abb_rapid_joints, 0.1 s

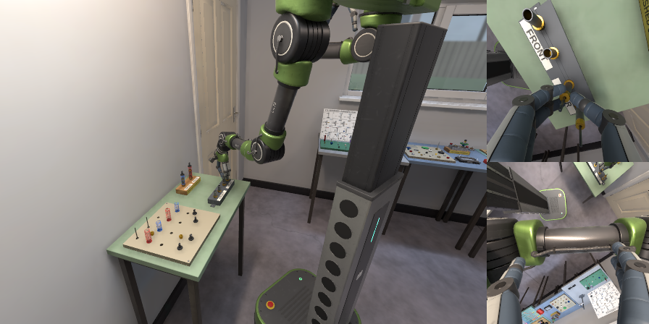R joints 3 81 130 2 110 -1, 250 -232 1642, 0 0 -100, 100 0 0, 126, tips 0 -75 146, 12 74 147, -12 74 147. L joints -9 11 74 -8 -52 -165, 571 154 917, -11 0 -99, 99 5 -11, 5, tips 0 11 145, 12 -12 147, -12 -10 146. Torso joints 833. Base. Camera -365 775 1537, 70 -57 -43, -63 -78 2
T_ROB_R: MoveAbsJ [2.7,80.7,129.7,1.8,109.6,-1.4], vmax, fine, tool0;
T_ROB_R: g_MoveTo 126.1;
T_ROB_R: Set_thumb [0.0,-74.8,145.6];
T_ROB_R: Set_index [11.5,73.6,146.7];
T_ROB_R: Set_middle [-11.5,73.6,146.7];
T_ROB_L: MoveAbsJ [-9.0,11.2,74.1,-8.5,-52.4,-164.8], vmax, fine, tool0;
T_ROB_L: g_MoveTo 4.7;
T_ROB_L: Set_thumb [0.0,11.0,145.3];
T_ROB_L: Set_index [11.5,-11.6,147.0];
T_ROB_L: Set_middle [-11.5,-10.0,146.2];
Set_torso [832.7];
Set_base [0.0,0.0,0.0];

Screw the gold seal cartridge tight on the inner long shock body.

T_ROB_L: MoveAbsJ [-8.7,11.1,74.2,-6.7,-52.2,-168.0], vmax, fine, tool0;
T_ROB_L: g_MoveTo 10.0;
T_ROB_L: Set_thumb [0.0,14.5,144.7];
T_ROB_L: Set_index [11.5,-13.1,146.0];
T_ROB_L: Set_middle [-11.5,-15.1,146.2];
Set_base [0.0,-0.1,0.0];
